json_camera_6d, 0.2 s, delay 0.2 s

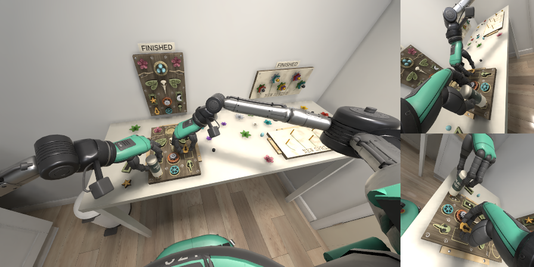R -58 59 528, -2 71 71, -100 4 -6, 21, tips 15 28 125, 24 63 126, 7 65 125, -10 41 61, -21 40 55. L -156 92 431, 11 58 81, -64 66 -39, 28, tips 16 -25 124, 24 -68 125, 6 -68 125, -10 -43 56, -22 -42 51. Base. Head -12 42. Camera 498, 1 -69 -72
{"right": {"position": [-0.058, 0.059, 0.528], "rotation": [0.068, 0.704, -0.707, -0.998, 0.037, -0.059], "gripper": 0.021, "thumb": [0.015, 0.028, 0.125], "index": [0.024, 0.063, 0.126], "middle": [0.007, 0.065, 0.125], "ring": [-0.010, 0.041, 0.061], "little": [-0.021, 0.040, 0.055]}, "left": {"position": [-0.156, 0.092, 0.431], "rotation": [0.761, 0.471, -0.447, -0.639, 0.664, -0.389], "gripper": 0.028, "thumb": [0.016, -0.025, 0.124], "index": [0.024, -0.068, 0.125], "middle": [0.006, -0.068, 0.125], "ring": [-0.010, -0.043, 0.056], "little": [-0.022, -0.042, 0.051]}, "base": [0.000, 0.000, 0.000], "head": [-0.210, 0.736]}

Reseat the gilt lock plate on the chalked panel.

{"right": {"position": [-0.058, 0.059, 0.528], "rotation": [0.068, 0.704, -0.707, -0.998, 0.037, -0.059], "gripper": 0.006, "thumb": [0.016, 0.033, 0.124], "index": [0.023, 0.060, 0.126], "middle": [0.007, 0.063, 0.125], "ring": [-0.010, 0.041, 0.060], "little": [-0.021, 0.041, 0.055]}, "left": {"position": [-0.156, 0.079, 0.417], "rotation": [0.761, 0.471, -0.447, -0.639, 0.664, -0.389], "gripper": 0.013, "thumb": [0.017, -0.034, 0.122], "index": [0.023, -0.065, 0.125], "middle": [0.006, -0.064, 0.124], "ring": [-0.010, -0.043, 0.055], "little": [-0.021, -0.041, 0.052]}, "base": [0.000, 0.000, 0.000], "head": [-0.210, 0.734]}
